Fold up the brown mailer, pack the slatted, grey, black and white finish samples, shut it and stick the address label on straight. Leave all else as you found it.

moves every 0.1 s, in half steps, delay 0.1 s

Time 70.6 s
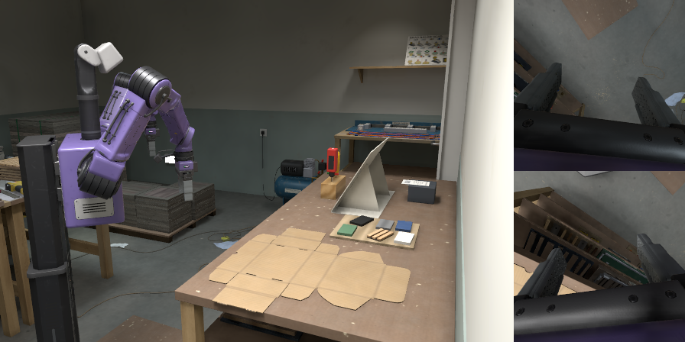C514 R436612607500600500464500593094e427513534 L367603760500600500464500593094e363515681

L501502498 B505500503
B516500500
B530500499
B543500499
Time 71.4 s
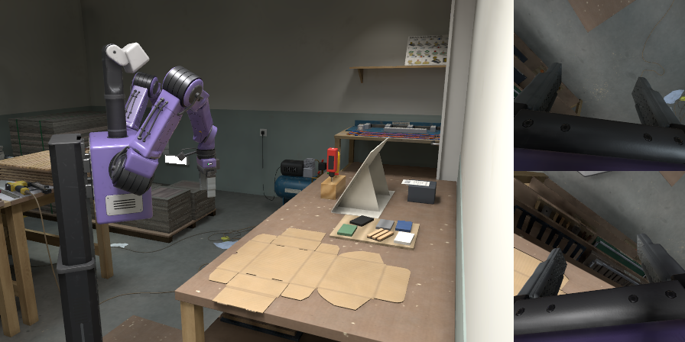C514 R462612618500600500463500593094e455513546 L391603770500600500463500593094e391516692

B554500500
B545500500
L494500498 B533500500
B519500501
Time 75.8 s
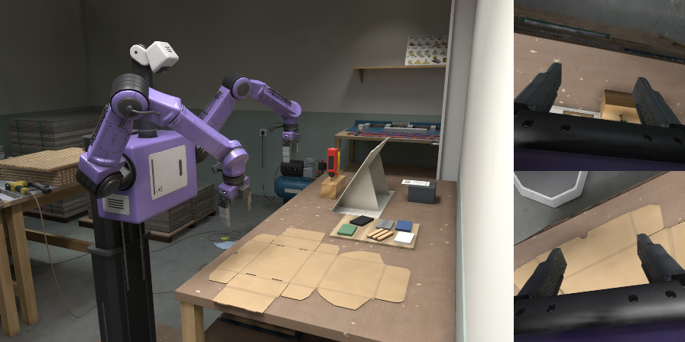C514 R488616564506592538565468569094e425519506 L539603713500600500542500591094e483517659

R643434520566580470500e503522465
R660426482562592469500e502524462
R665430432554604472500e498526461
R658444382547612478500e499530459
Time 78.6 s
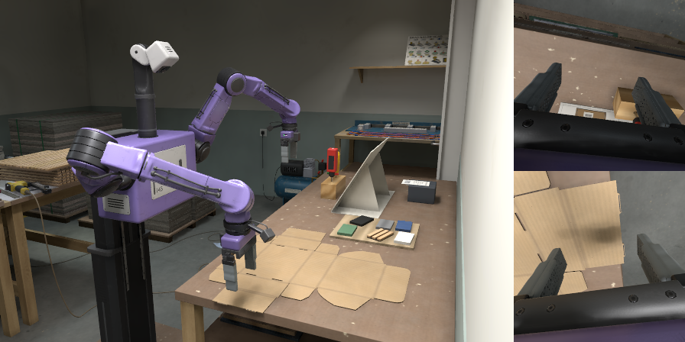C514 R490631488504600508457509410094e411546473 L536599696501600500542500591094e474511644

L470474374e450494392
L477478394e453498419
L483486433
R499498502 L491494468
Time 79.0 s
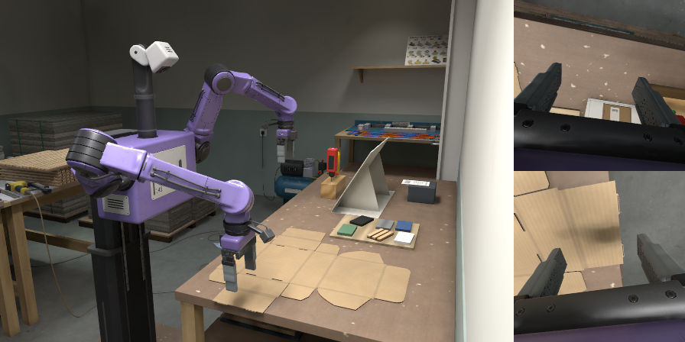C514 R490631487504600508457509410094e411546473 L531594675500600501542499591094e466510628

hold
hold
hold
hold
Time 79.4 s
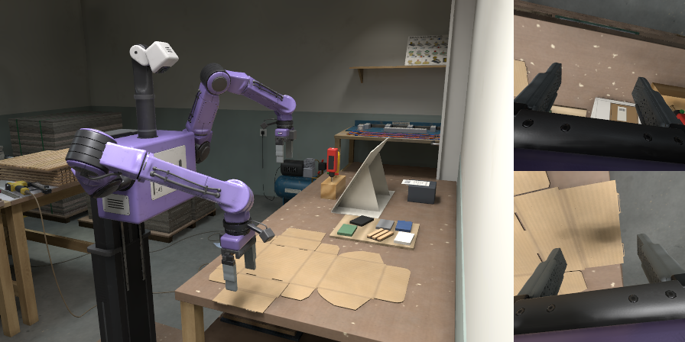C514 R490631488504600508457509410094e411546473 L530594673500600500542500591094e465510628

L504502495
L514512486497498497500
L530524473493494491500
L548540455490490487500
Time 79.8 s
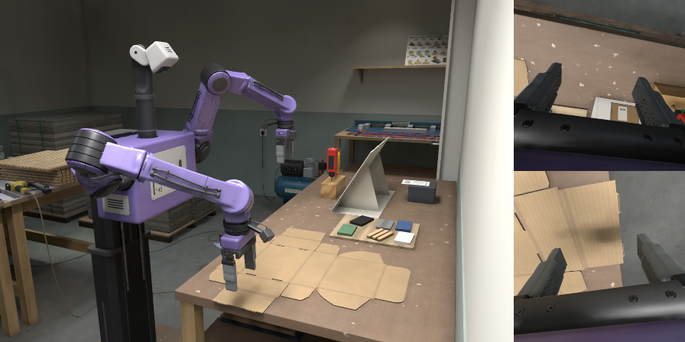C514 R490631488504600508457509410094e411546473 L531595671501600499542500591094e466510628

L564552435485486483500e522504515
L575562414480480479500e526504521
L584570396474474474500e529506524
L587574377470466473500e535510527
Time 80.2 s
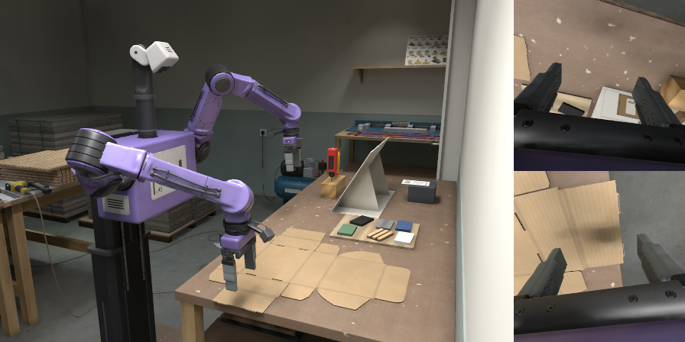C514 R490631488504600508457509410094e411546473 L542604660512599490533505594094e471511631

L587574360463458473500e538514530
L584570348458448475500e541516533
L574564340454440480500e544518537
L561556339450432485500e545520539
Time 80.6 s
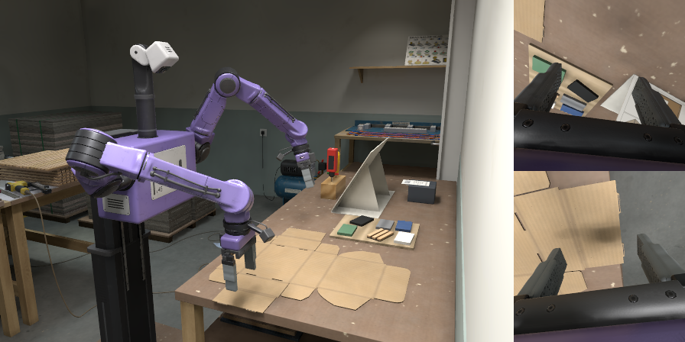C514 R490631488504600508457509410094e411546473 L556616639528593477514520597094e476513634

L545546342447422492500e543522543
L528536352448414501500e544526547
L517524371449406510500
L510516399450398517500e546534559
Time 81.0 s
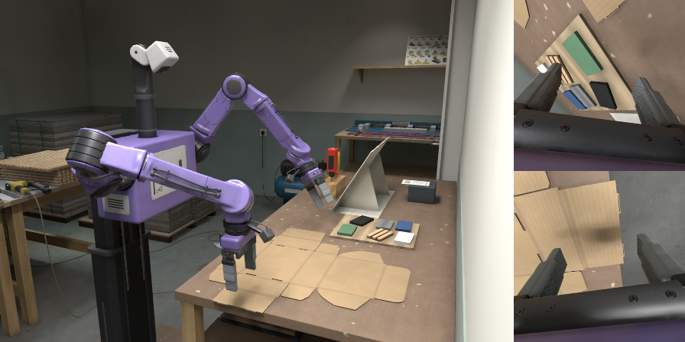C514 R490631488504600508457509410094e411546473 L565626609547582468468550581094e486518641

L508510432452388524500e547540566
L502510462453382533500e549546573
L493508486455380538500e543548564
L481506499460382542500e537548558
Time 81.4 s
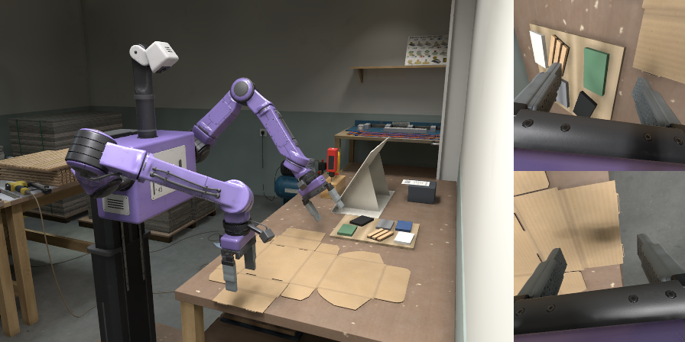C514 R490631487504600508457509410094e411546473 L566628597553582478422557526094e494526652

L465504506466386547500e532546556
L451500509469392550500e527546552
L442496510475400552500e521544549
L438490510479410552500e517542545
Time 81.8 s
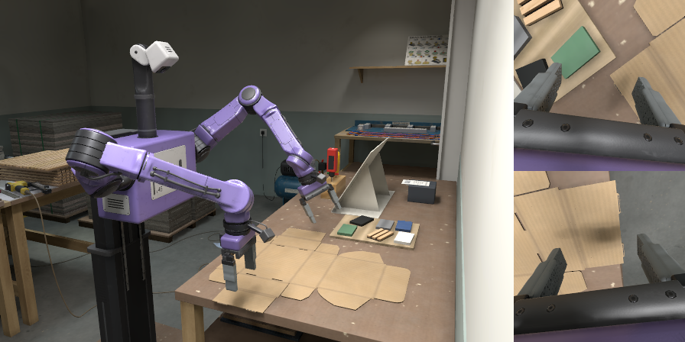C514 R490631487504600508457509410094e411546473 L561629598540591491413535465094e498532659

L439484508485422550500e514538542
L440480504488434547500e509532536
L447476503490444541500e507528531
L454478501492456536500e505524526
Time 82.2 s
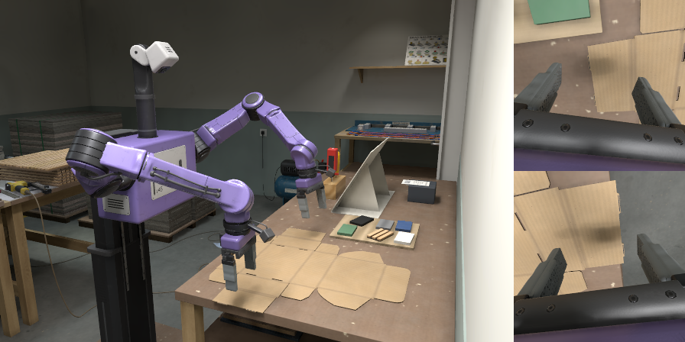C514 R490631488504600508457509410094e411546473 L549626599512599494439503420094e501540668

L465480501495466528500e503518520
L475486503497478518500e502512512
L487492501498488510500
hold
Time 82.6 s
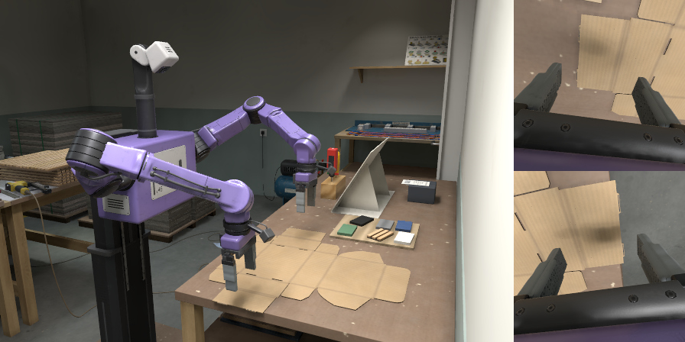C514 R490631488504600508457509410094e411546473 L543623599497600492457492410094e501542671

hold
hold
R498512495500500500460 L502520505500500500460
R494526489500500500460 L504544512500500500460
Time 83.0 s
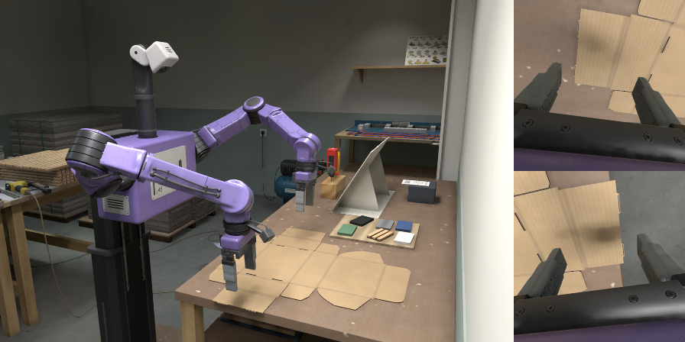C514 R490631488504600508457509410094e411546473 L543622599496600492458491410092e501542671

R491550484500498500468 L508580518502500501474
R493564484 L509604521
R496566488 L507604516
R498556495 L503588508
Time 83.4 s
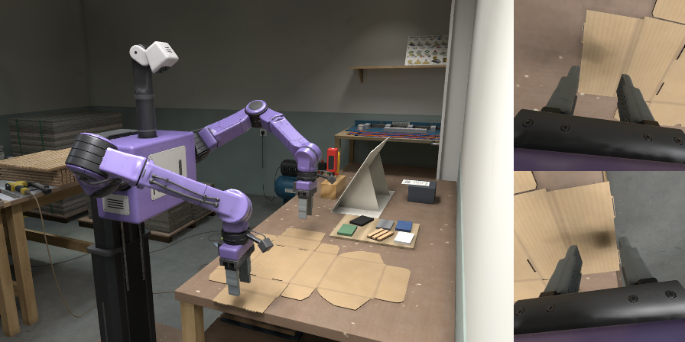C514 R489640485504600508458509410050e412550472 L544636602496600493458492410051e504549670

R499538502 L498558499
R502524507 L494534493
R504512510 L494514489
R506506513 L494506487
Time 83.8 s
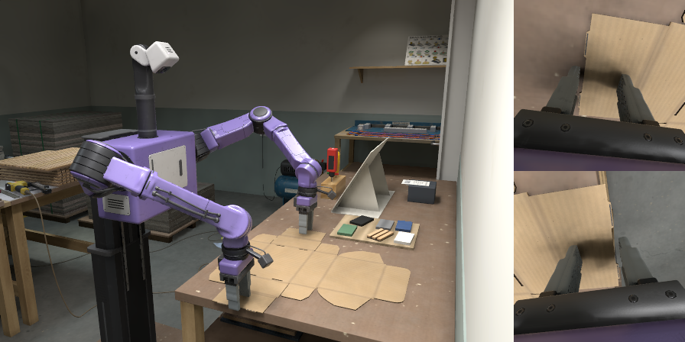C514 R489646485504600508458509410050e413552471 L544646602496600493458492410051e506552669

R507502514 L493504484
R507500514 L491504484
L491502484497502501500
R504496510 L493500486
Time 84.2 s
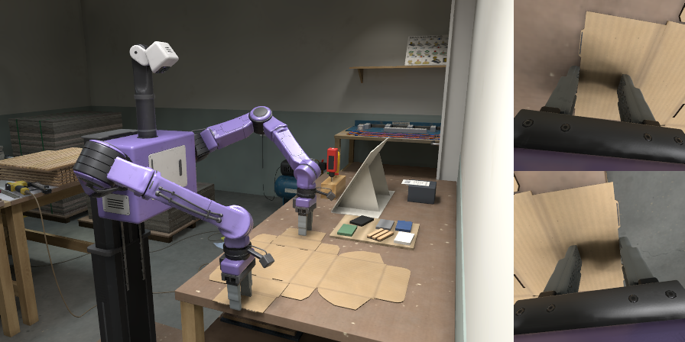C514 R490647487503600507458508410052e415552472 L544646601497600494458493409052e507551667

R504488510505500498500 L494492487492502503500
R504480512510500497500 L494482487490502504500
R506470513510500496500 L493470486489502506500
R505462515510500496500 L491462484490502504500
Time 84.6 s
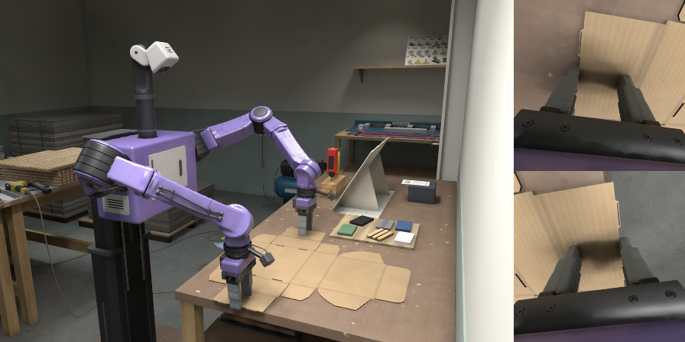C514 R490646487504600507458508410052e414552472 L544646601497600493458492410052e506552668

R507458520510498496500 L488456480490500504500
R509456525510498496500 L486454475490500504500
R511458528510500496500 L485458473489500506500
R513460531512500496500 L484460470489502506500
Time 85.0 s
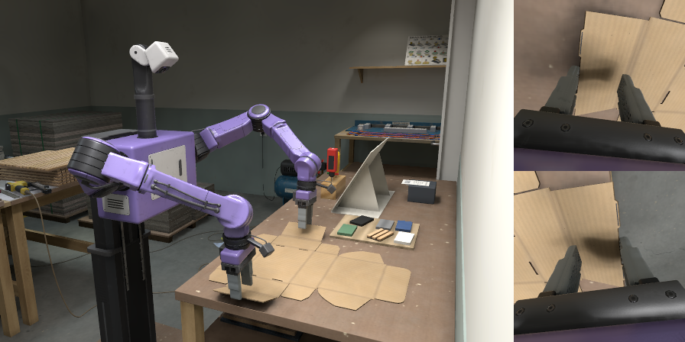C514 R491638488505599511458512410052e411550472 L543637599495599489458488410052e505549670

R513466531512500496500 L485466468489502506500
R513472531510500496500 L483472467490500504500
R513474527510500496500 L485474468490500504500
R512474529511500494500 L485474468487500506500
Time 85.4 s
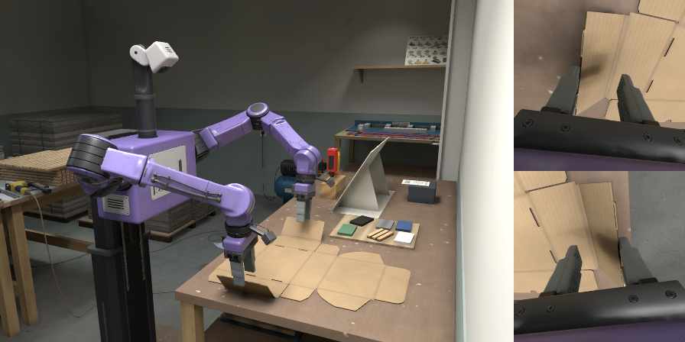C514 R493632493507598516458517411051e411549472 L541632595493599485458483411051e504548671

R515476534513500494500 L484474466487500506500
R518478537511500494500 L482478463489500506500
R519484540510500496500 L480482458489502506500
R516486534508500497500 L482488463491502505500
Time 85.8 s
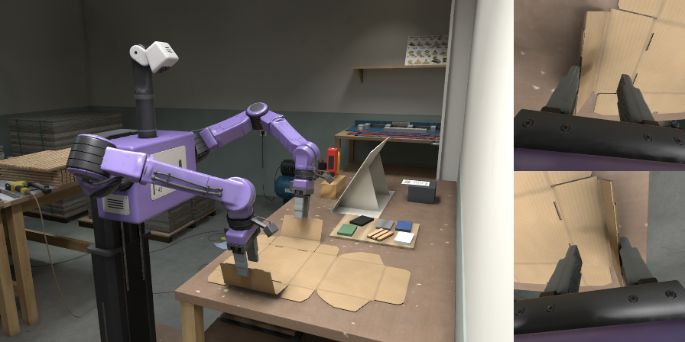C514 R495628498510597522459524412050e411549472 L538628590490597479459477412051e504548671

R504488506503500499500 L496490490497500501500
R491488475497500503500 L513490522505500498500
R486480447490500504500 L530480544510500496500
R492474439487500506500 L543472545511500494500
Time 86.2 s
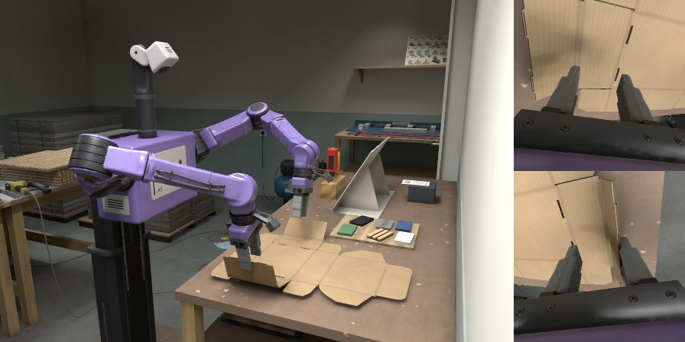C514 R496625499510597523459525412050e410548472 L538625588489597478459476412051e504547670

R530478456487500506500 L554478506511500494500
R575492480489500506500 L564492459510500496500
R617512499490500504500 L575512414510500496500
R635536506490500504500 L583536393510500496500
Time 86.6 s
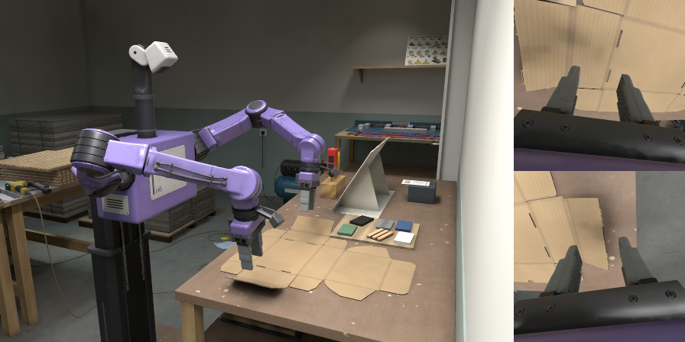C514 R502622492507598516458517411050e421547477 L547622588493599485458483411051e506546660

R620574513490500503500 L568574400509500495500
R588604516492500503500 L546604421508500497500
R549612513 L521610452
R525594508496500499500e541550522 L510594476501500496500
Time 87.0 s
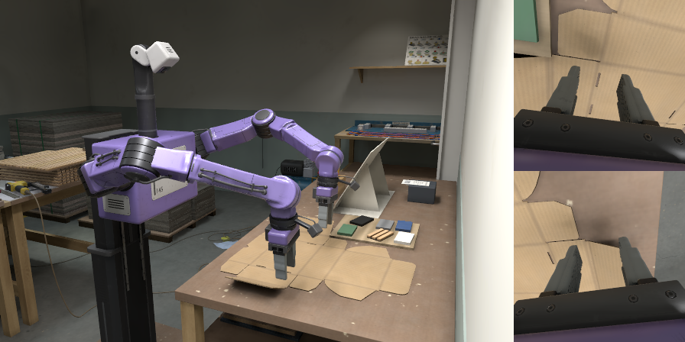C514 R521635494504599511458511410050e440557488 L558635572494599491458489410051e511557638

R507560503 L501560492
R501528503
hold
L500500500
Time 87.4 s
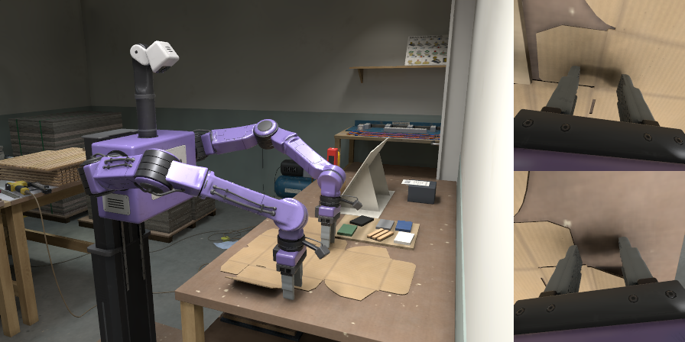C514 R523645494504599510458511410050e442561489 L559645570495599491457490410051e511561637

hold
hold
L500504500510502496500
L498508499519506490500
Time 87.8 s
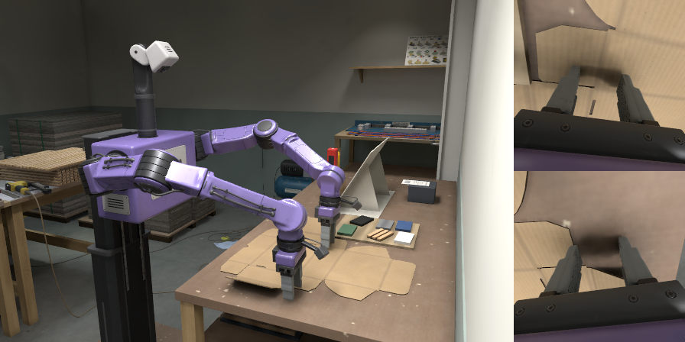C514 R523645494505599510458511410050e442561489 L559645570496599491457490410051e511561636

L498510499518506492500
L499510497
L497508497504500500500
L493506491
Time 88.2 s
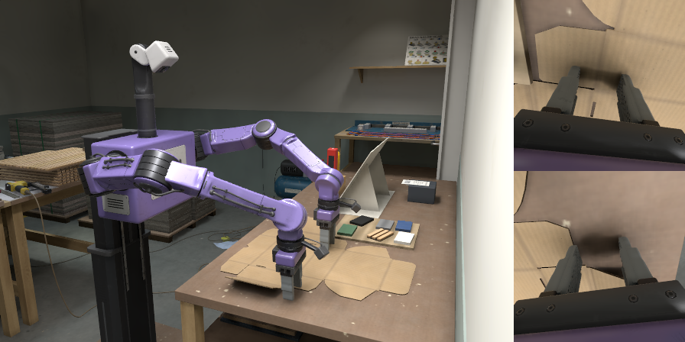C514 R523645494505599510458511410050e442561489 L559646570500600500455500411051e510561631

L486506481500498500500
L479506472
L472506463500498500500
L471506460
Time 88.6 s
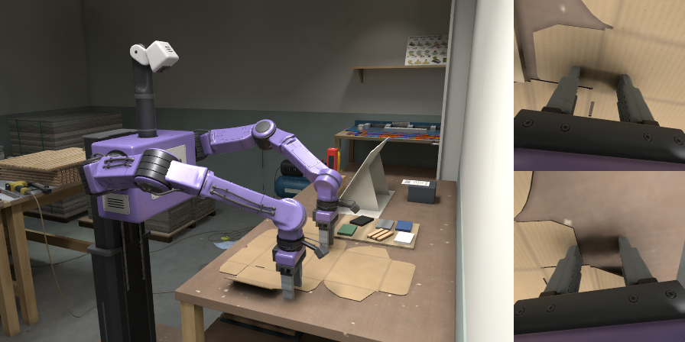C514 R523645495505599510458511410050e442561489 L557646567500600500456500410050e510561629

L472506463500498500500
L478506470
R506500502 L484506476
R509498506 L489504485
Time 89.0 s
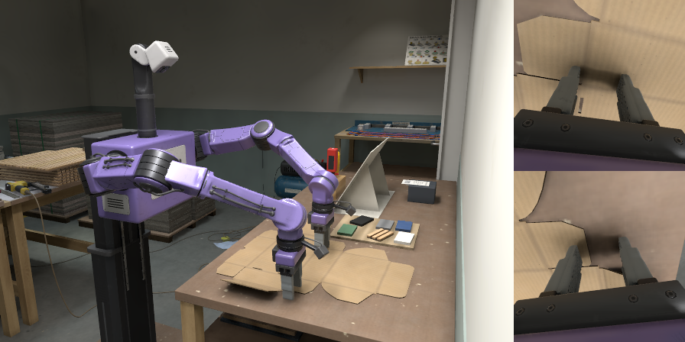C514 R523645494505599510458511410050e442561489 L552646562500600500457500410050e509561626

R509498506 L495494491
R505500504 L500484500499498502500
L519478523494498504500
L537480547487500506500e511492549
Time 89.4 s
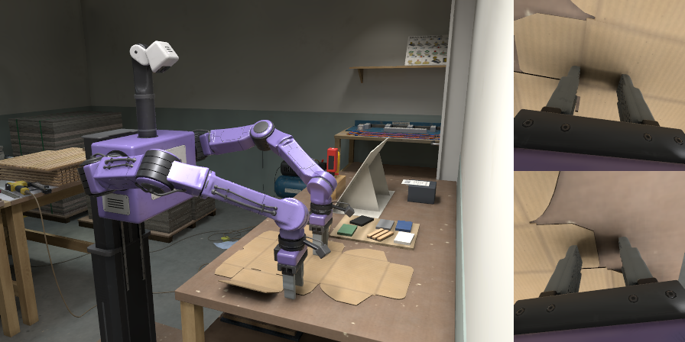C514 R524645495505599510458511410050e443561490 L552645560499600500457500410051e509560627

L549494562484500507500e512500556
L547508561487500506500e512512550
L531510540492500503500e507510531
R501500498 Le504508517
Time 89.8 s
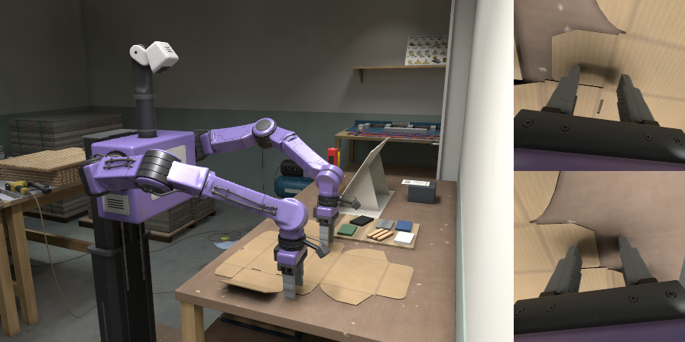C514 R524645496505599510458511410050e443561490 L559644570496600492457491410051e511561636

L503500503
L500500500500500500500
hold
hold
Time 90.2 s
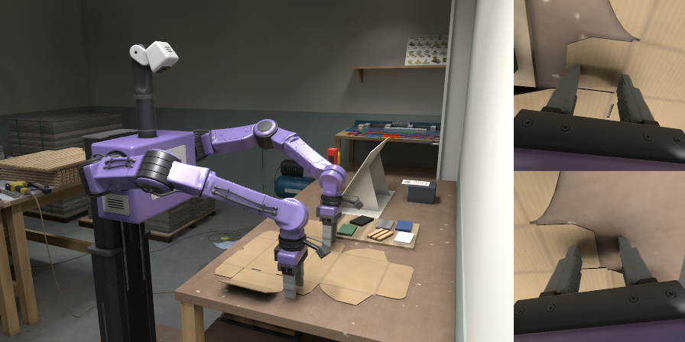C514 R524645495505599510458511410050e443561490 L560645571495599491457490410051e511562636

R506498522499504502500 L515498517500502500500
R511498539499508502500 L528498533500506500500
R511500539 L526500532
R506504524 L514504519
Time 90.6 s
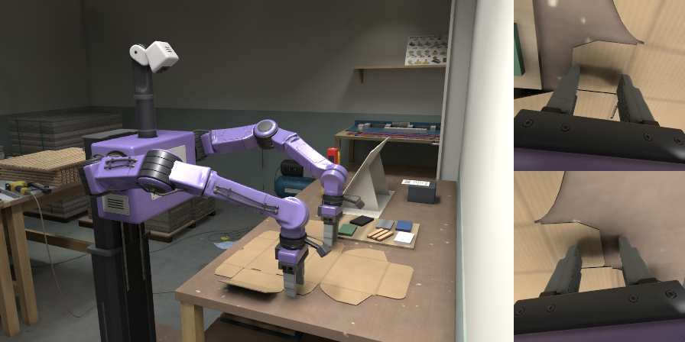C514 R525644499504599509455510411050e445561492 L563644574495599491456490411051e512562638

R502510512498502499500 L504510501
R502516505497500501500 L497514492503500499500
R503514508497500501500 L494514487
R506508511 L494508489
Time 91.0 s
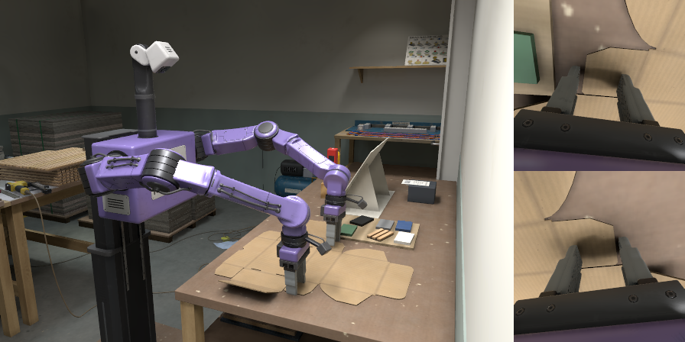C514 R526646501504600508455509411050e446562493 L564646575495600492455490411051e512563637

R507504514 L494506487
R506502511 L493504486500502500500
R505502509 L493504486
hold
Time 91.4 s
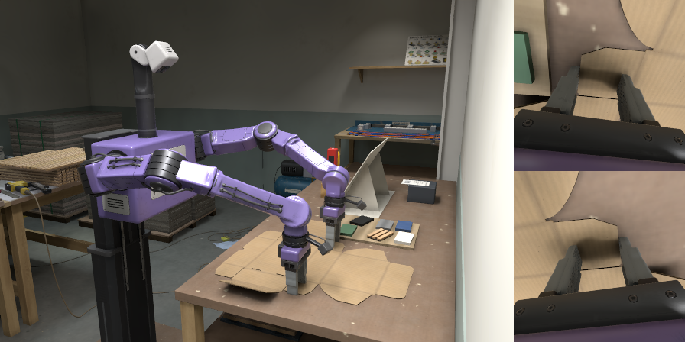C514 R527646503503600507454508411051e447562494 L564646575496600493455492411052e511563636

hold
hold
hold
R503498508 L494500489
R503492508505500498500 L494494489494500504500
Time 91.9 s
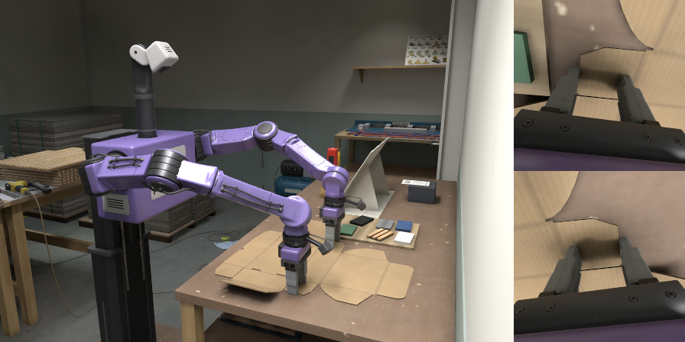C514 R527646503503600506454507411051e447562494 L564646574497600494455493411052e511563635

R505484509509500495500 L494484487491500505500
R504474510510500496500 L493474486489500506500
R505466515510500496500 L491466486
R505460519510500496500 L488462482490502504500
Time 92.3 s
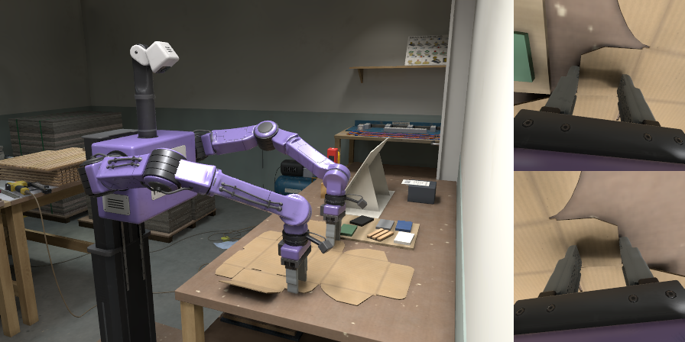C514 R527643502505599509454510412052e445561493 L564643574495599491455490411052e511562637

R508460523510500496500 L487462480490500504500
R511462526510498496500 L485462477489500506500
R512464529510498496500 L485464473489500506500
R513468531 L483470472
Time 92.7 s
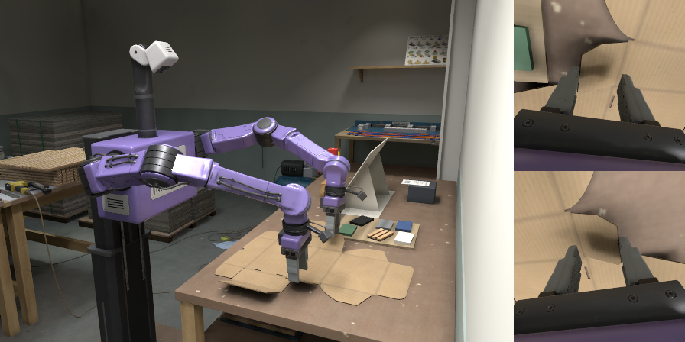C514 R528636505506599513455514412051e444558493 L562636571494599487455485412052e511559638

R513474531510500496500 L484474470491500507500
R515476534518500492500 L481476467483500510500
R518476537527500487500 L479476461473500515500
R522478547535500482500 L475478454465500518500
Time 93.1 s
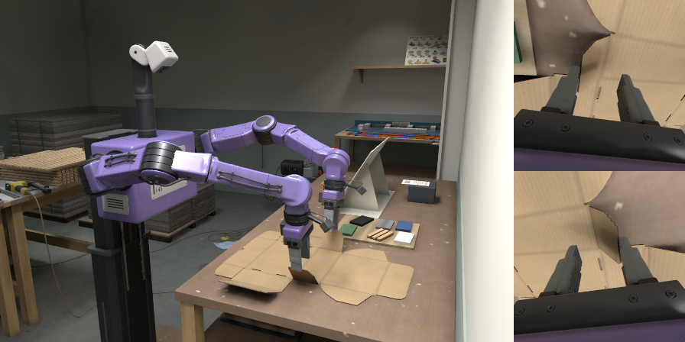C514 R531630510511597520456523413051e444557492 L560630567490597479456477413051e511558639

R526484553540500481500 L471484448461500521500
R529496557539500483500 L469496443464500520500
R528510559534500485500 L469510443469500518500
R528532554523500490500 L472532446480500513500
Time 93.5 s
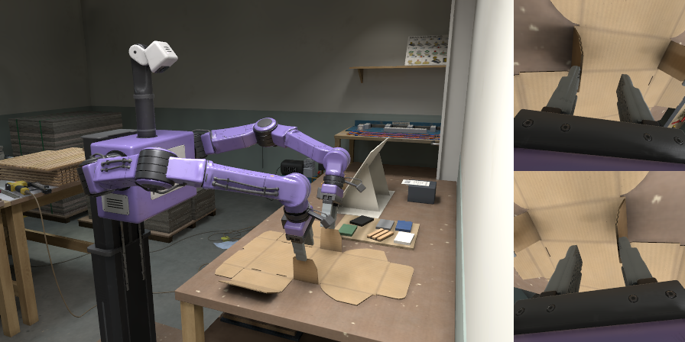C514 R534626517520591538459542419050e442560489 L556626559481590462459457420050e512561641

R524552548 L474552451
R523556539 L482556458494500504500
R515552527 L486552471
R506548517497500501500 L488548482501500498500
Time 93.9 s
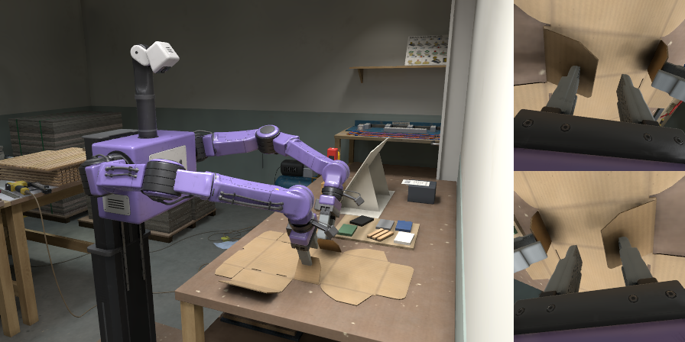C514 R539635526522587544460550423050e446568491 L552635551477587456461450423051e512568638

R503544510492500503500 L493544491506500496500
R502534505490500504500 L498534495509500495500
R501518498489500506500 L502520501511500494500
R492478482484500507500 L512478520516500491500
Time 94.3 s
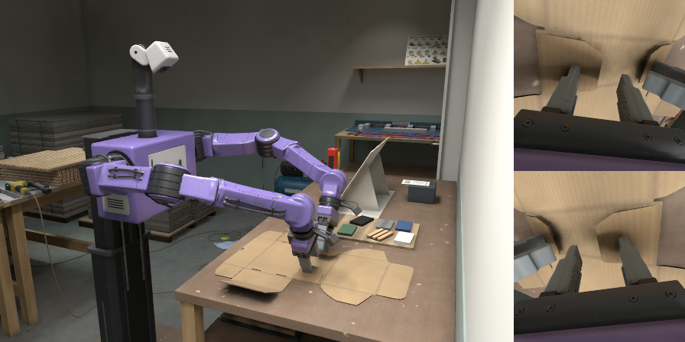C514 R539641527520589540459545420050e448570494 L551641549479589459459454421050e512570635

R480438458479500511500 L522440541521500489500e492438499
R465406430468500515500 L537406570532500485500e487416506
R448398413462500519500 L539398593538500481500e482408512
R427422424465500518500e461410489 L517422604535500482500
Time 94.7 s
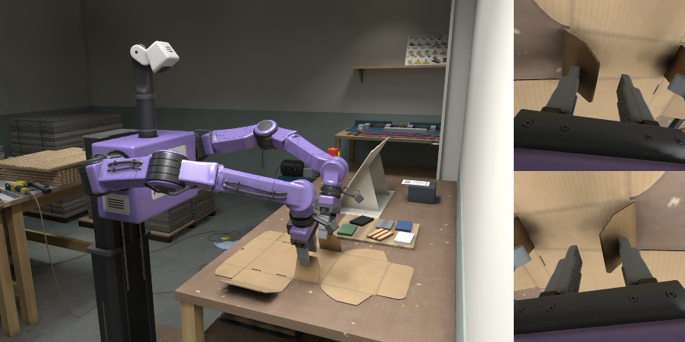C514 R534629517513596525457528414050e446558494 L556629559487596475456471415051e510558636

R407454448473500515500e444418473 L486454606529500488500
R382486483481500510500 L443486606521500491500
R363500508486500507500 L411500605515500495500
R350508531 L385508601
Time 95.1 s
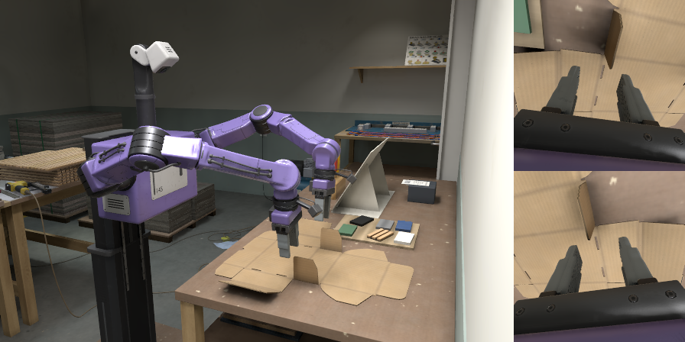C514 R519623511507599512455514412050e438547491 L552623575494599487455486412051e508548645

R349512544496500505500 L374512594504500500500
R353522551 L371522587503500499500
R358536554 L374536579
R378562548499500502500 L387562567
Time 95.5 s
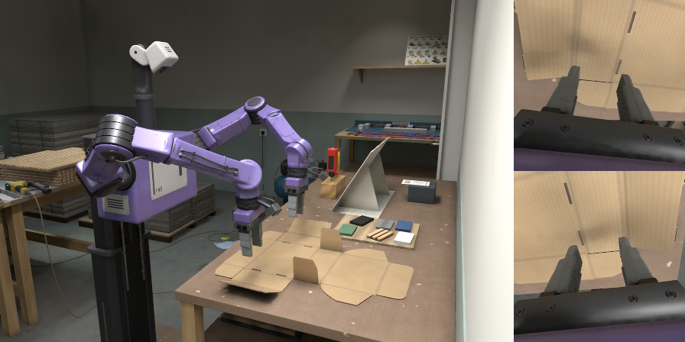C514 R491627520505599509455510412050e419539481 L529627593496599490455489411051e501542671

R402586541 L408586552
R440592528e512516496 L440594532
R470584516 L471584514
R491554507 L490554504
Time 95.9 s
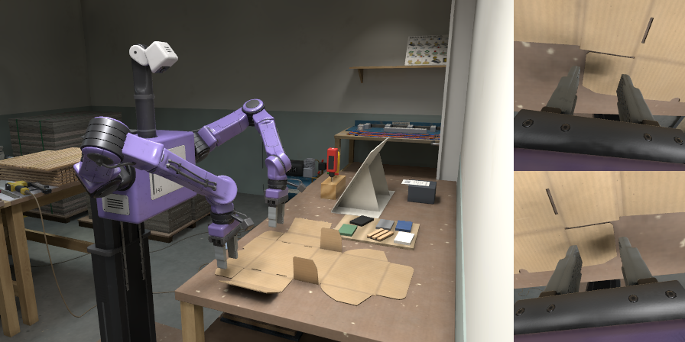C514 R478640525505600509454510412050e417541479 L517640600496599490455489411051e500545677

R497526501
hold
hold
hold
